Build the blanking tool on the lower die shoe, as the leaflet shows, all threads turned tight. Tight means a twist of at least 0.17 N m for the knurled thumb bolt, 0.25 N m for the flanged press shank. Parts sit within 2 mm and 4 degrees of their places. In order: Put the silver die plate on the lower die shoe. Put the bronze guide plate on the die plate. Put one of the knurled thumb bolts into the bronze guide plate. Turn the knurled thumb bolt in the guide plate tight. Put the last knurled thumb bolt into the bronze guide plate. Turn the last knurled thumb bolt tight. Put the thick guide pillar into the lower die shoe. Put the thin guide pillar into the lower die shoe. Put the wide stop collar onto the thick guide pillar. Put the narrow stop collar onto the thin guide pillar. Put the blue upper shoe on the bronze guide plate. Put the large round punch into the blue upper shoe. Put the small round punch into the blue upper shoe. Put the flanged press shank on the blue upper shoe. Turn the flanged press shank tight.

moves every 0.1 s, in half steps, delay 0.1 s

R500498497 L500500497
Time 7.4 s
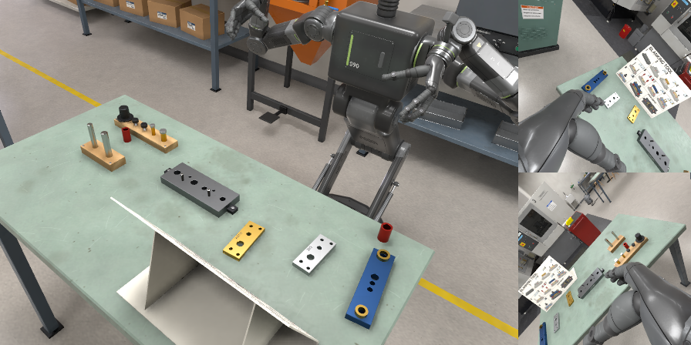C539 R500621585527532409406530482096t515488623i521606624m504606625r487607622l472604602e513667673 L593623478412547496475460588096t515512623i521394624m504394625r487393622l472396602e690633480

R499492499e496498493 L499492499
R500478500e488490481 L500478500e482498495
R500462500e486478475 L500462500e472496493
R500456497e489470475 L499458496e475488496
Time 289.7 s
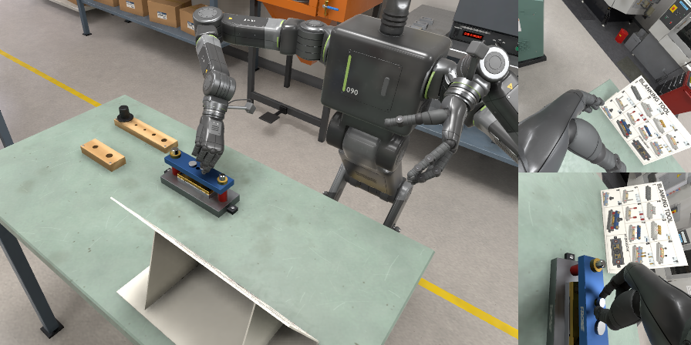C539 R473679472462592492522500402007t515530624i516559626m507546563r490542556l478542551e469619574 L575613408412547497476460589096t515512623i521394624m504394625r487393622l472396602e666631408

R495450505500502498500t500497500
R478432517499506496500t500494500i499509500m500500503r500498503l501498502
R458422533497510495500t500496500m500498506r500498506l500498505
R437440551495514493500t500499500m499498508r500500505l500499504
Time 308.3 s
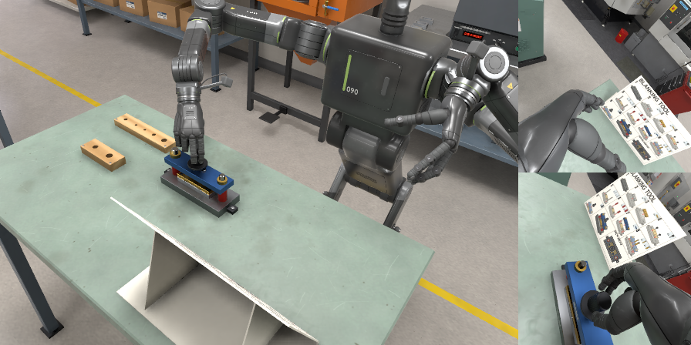C539 R468670475500600500518500402037t515521624i524572625m506572626r490540565l479538559e470611575 L575613408412547497476460589096t515512623i521394624m504394625r487393622l472396602e666631408

R502500500500402500500
R502496498500398500500
R502498498500394500500
R502498498500392500500
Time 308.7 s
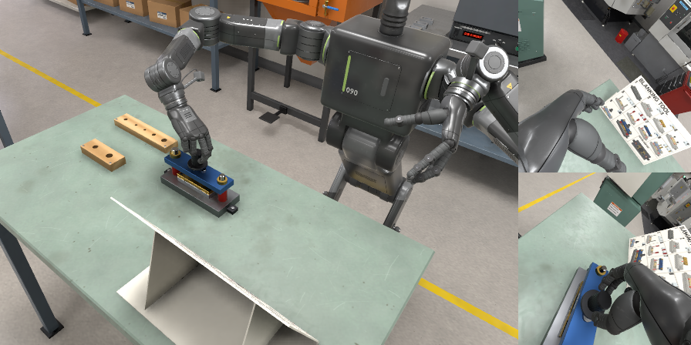C539 R468671475500600500576500436037t515521624i524572625m506572626r490540566l479539559e467616562 L575613408412547497476460589096t515512623i521394624m504394625r487393622l472396602e665631408

R502498500502392500500e503496394
R502498500502392502500
R500498500502392502500e515488405
R500500502502392502500
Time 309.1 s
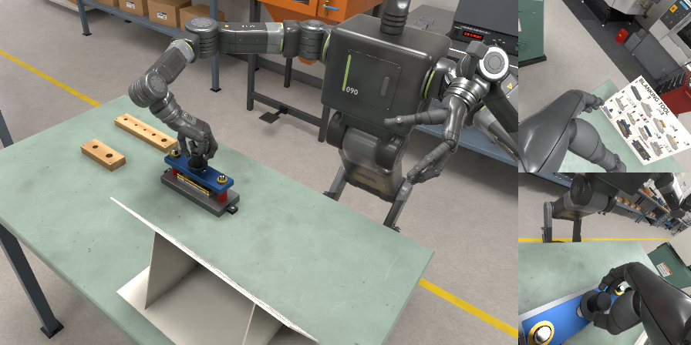C539 R468670475501600499600500509037t515521624i524572625m506572626r490540566l479539559e467616541 L575613408412547497476460589096t515512623i521394624m504394625r487393622l472396602e666630408

R500498502501392504500e518476428
R502500502501392504500e517462442
R499498504501416504500e517458461 Le504498501
R499498504502458502500
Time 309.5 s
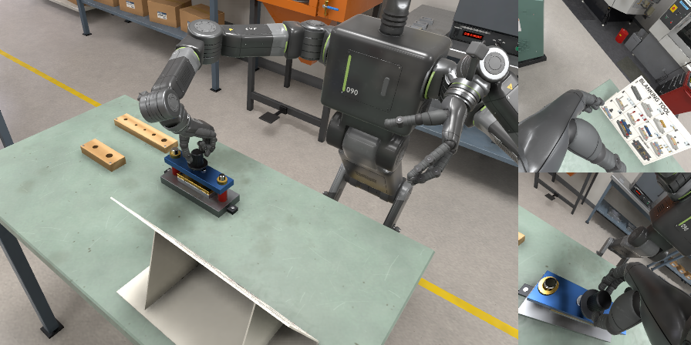C539 R468671475501600499564500577037t515521624i524572625m506572626r490540566l479539559e471612527 L575613408412547497476460588096t515512623i521394624m504394625r487393622l472396602e666630408

hold
hold
hold
R500498502
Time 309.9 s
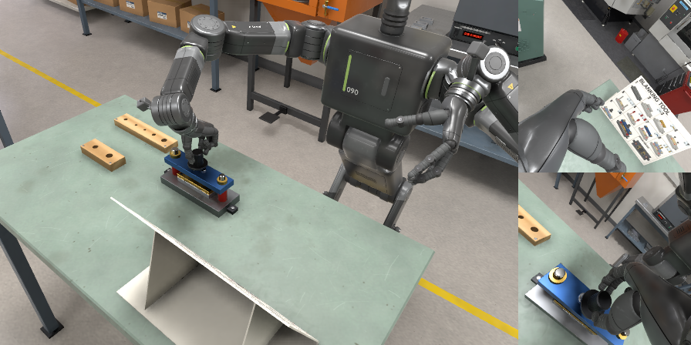C539 R468671475500600499549500587037t515521624i524572625m506572626r490540566l479539559e472609524 L575613408412547497476460589096t515512623i521394624m504394625r487393622l472396602e666630408

Rt500503500i499498500m500496500
Rt500505500i499495500m500494500
Rt500505500m500494500
R501496504500504500500t500505500i500496500m500494500
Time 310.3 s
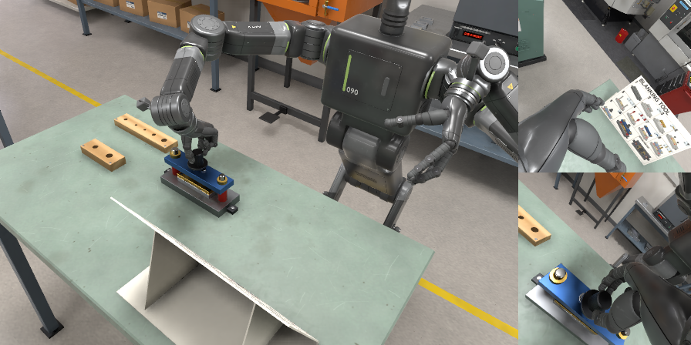C539 R468671475500600500549500587030t515524624i523569625m506568626r490540566l479539559e472609524 L575613408412547497476460588096t515512623i521394624m504394625r487393622l472396602e666630408

R501498504500508500500t500499500i500495500m500499499
R500498502500514500500
R500498502500526500500t501505499i500499500m500496499
R500498502500558500500t501513497i500497499m500492498r500500498l500500498e494504519
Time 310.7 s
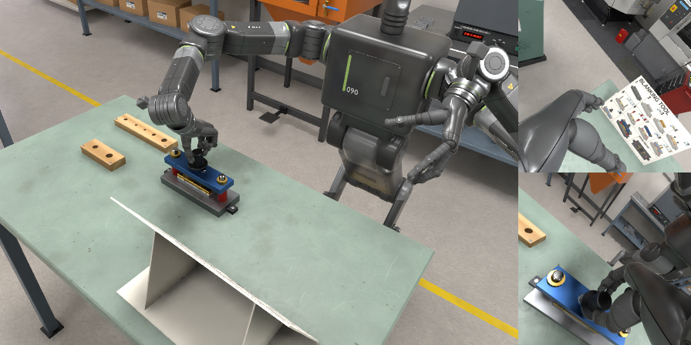C539 R468671475500600500556500583028t515524625i524566626m506567625r490540566l479539559e472609525 L575613408412547497476460589096t515512623i521394624m504394625r487393622l472396602e666630408

R502500502498590500500t501517496i499494498m500490497r500500497
R500498502498608500500t502517496i499493498l501500497e482508562
R500498502498612500500t502518495i499492497m499489496r500500497
R500498502500612500500t503520495i499491498r500500497l501501498e486500591
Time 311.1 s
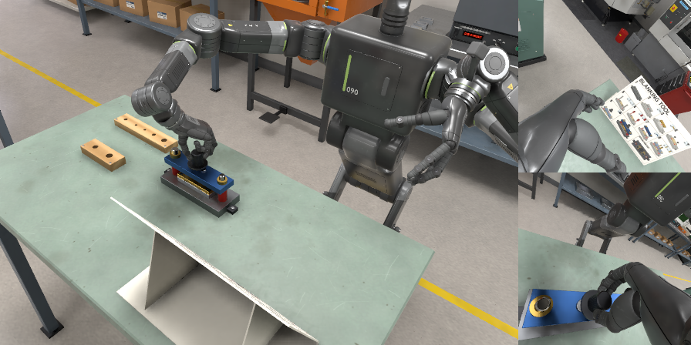C539 R468671475500600500591500541025t514526624i524566625m507566626r490540564l479539557e469611533 L575613408412547497476460588096t515512623i521394624m504394625r487393622l472396602e666630408

R502498502498610500500t503520494i498491497m499488495l501501498
R502498502498612500500r500500497l500500498e495494605
R502498502498612500500l500500498
R500498502498612500500
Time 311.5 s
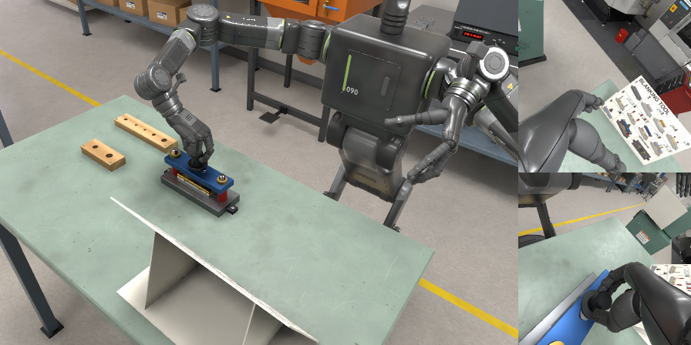C539 R468671475500600501588501452024t514527624i523566625m506566625r490540560l479540554e467611553 L575613408412547497476460589096t515512623i521394624m504394625r487393622l472396602e666630408

R500498502498606500500r500501498l500501498e513490587
R502498502498594502500
R502498502498582502500e514480548
R502498502500576500500r500501498l500501499
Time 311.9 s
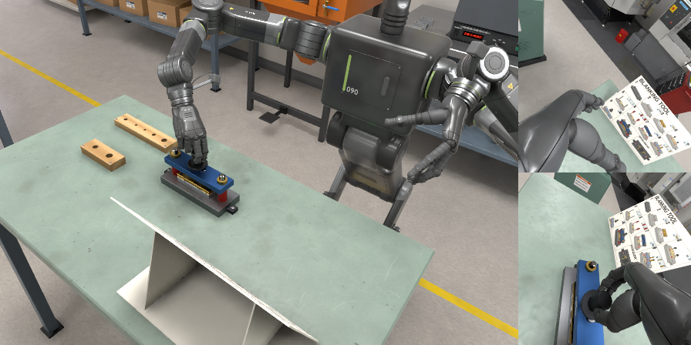C539 R468671475500600500541500409024t515527624i523566625m506566625r490541558l479541552e469609570 L575613408412547497476460589096t515512623i521394624m504394625r487393622l472396602e666630408

R502498502500572500500
R502498502500570502500e504506519
R502498502500570502500r499502499e499520504
R502498500500574502500
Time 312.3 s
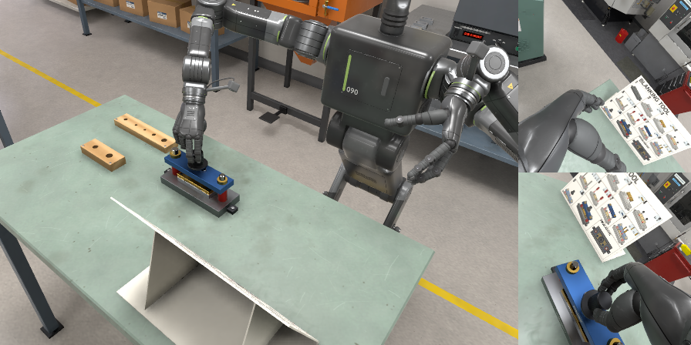C539 R468671475500600500482500402024t515527624i523566625m506566625r490542556l478542551e471607576 L575613408412547497476460589096t515512623i521394624m504394625r487393622l472396602e666630408

R500498500500578502500
R500498500500584500500
R500498500500596500500e488478434
R502498500500606500500
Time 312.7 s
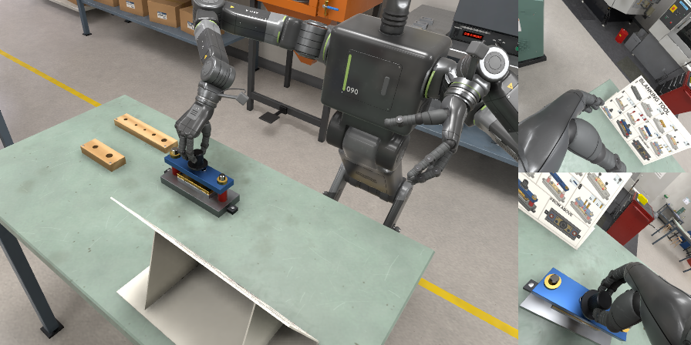C539 R468671475500600500437500423024t515527624i523566625m506566625r490543556l478542551e469608571 L575613408412547497476460589096t515512623i521394624m504394625r487393622l472396602e666630408

R500498500500612500500
R500498500500612500500e498482389
R500498500502612500500
R502498500502606500500e510496402
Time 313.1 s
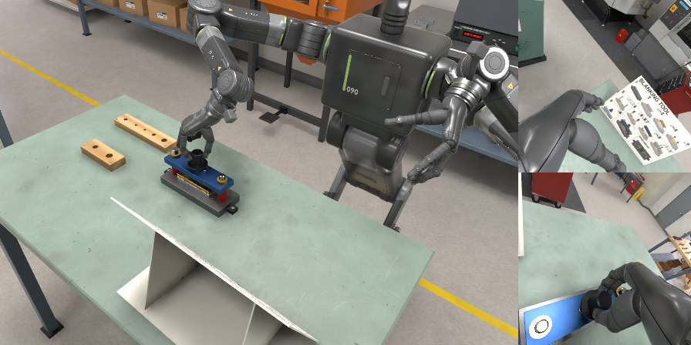C539 R468671475500600499400500500025t515526624i523566625m506565625r490543556l478542551e468603551 L575613408412547497476460589096t515512623i521394624m504394625r487393622l472396602e666630408

R502498500500566500500t501520495i499491498
R502498502500524500500
hold
hold
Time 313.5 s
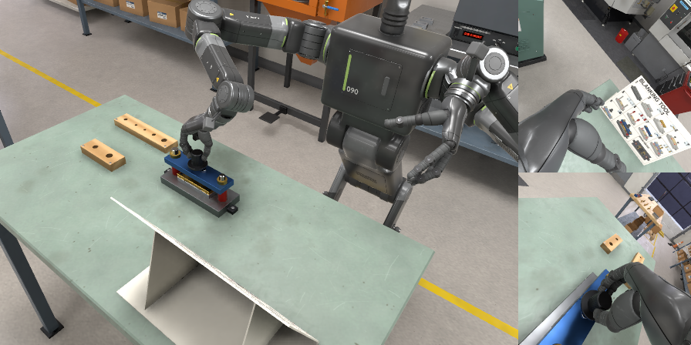C539 R468671475500600499408500539025t514526624i523566625m506565625r490543556l478542551e469603538 L575613408412547497476460588096t515512623i521394624m504394625r487393622l472396602e666630409

hold
hold
hold
R501498504
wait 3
R502496502500494500500t501510498i499496499m500494498
R502496502500484500500t500501500i500500501m500499500
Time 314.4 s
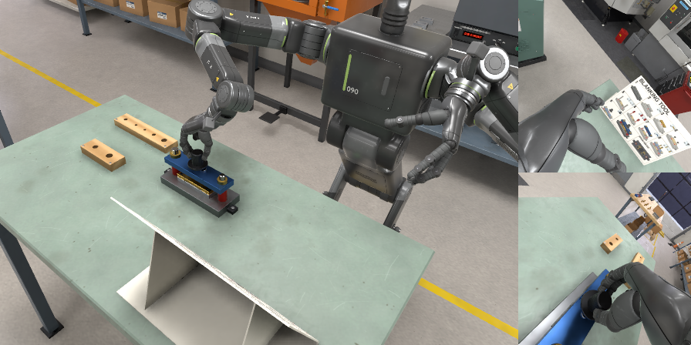C539 R468671475500600500408500539025t514526625i524566625m506565625r490543556l478542551e469603538 L575613408412547497476460588096t515512623i521394624m504394625r487393622l472396602e666630409

R502496502500464500500t500499500i500501500m500501500
R502496502500444500500t499499500i500501500m500502500e496494546
R500496502500420500500t499498499i500502499m500502499
R502496502500402500500t499498500m500503500
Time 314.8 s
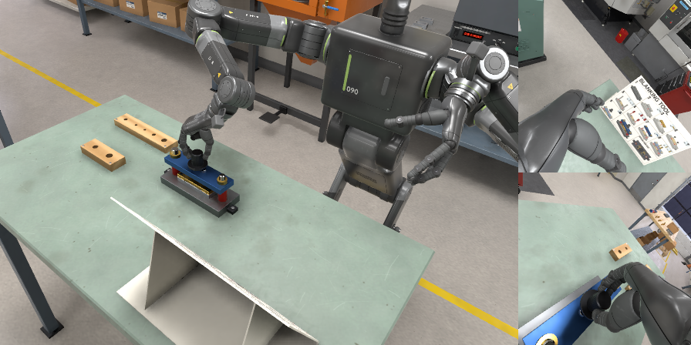C539 R468671475500600500401500515029t515524625i524568626m506567626r490543556l478542551e468603544 L575613408412547497476460589096t515512623i521394624m504394625r487393622l472396602e666630408

R502498502498396502500t500496500i500504500m500505500r500499504l501498502e501512607
R502498502498396500500t500497500l500499503
R502498502500398500500r500498507l501498506
R500498502498404500500r500500504
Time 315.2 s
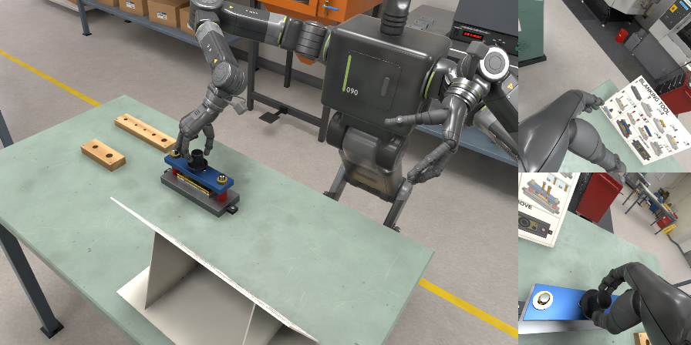C539 R468671476500600501417500445036t515521625i524572626m506572626r490542559l478540553e468605564 L575613408412547497476460589096t515512623i521394624m504394625r487393622l472396602e666630408

R498498500498412500500t500501500r500501503l500500503e511512552
R498498500498422500500r500500502l500500502
R500498500498426500500l500500502
R500500500498426500500
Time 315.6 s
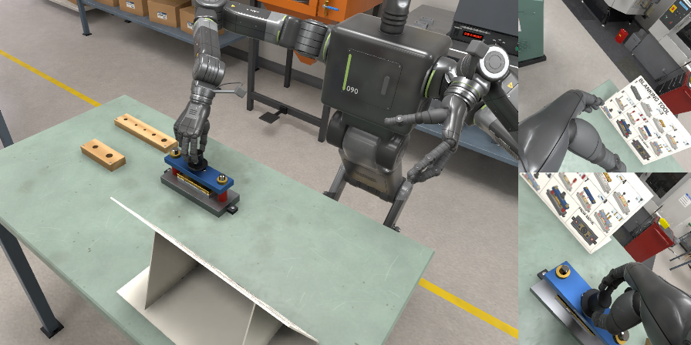C539 R468671476500600501467500406037t515521624i524572626m506573626r490542563l478540558e470608576 L575613408412547497476460589096t515512623i521394624m504394625r487393622l472396602e666630409

R498496498498428500500r500499501
R498496498500428500500e492526482
R500498500500420500500r500499501e488538471
R502500502500410500500
